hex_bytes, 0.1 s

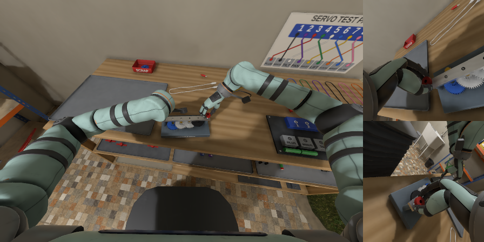R 120 441 335, 0 100 1, -94 0 -33, 18, tips 13 24 104, 20 55 105, 6 54 105. L -85 441 329, 0 100 0, 32 0 -95, 18, tips 12 -23 104, 20 -53 106, 5 -56 105. Base. Head 1 48. Camera 548, 0 83 56, 100 0 0

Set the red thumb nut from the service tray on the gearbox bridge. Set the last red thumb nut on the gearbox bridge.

7FE7FF821800800800F608008008008008008008008008007F8804822800800800F69800800800800800800800800800800800800800800
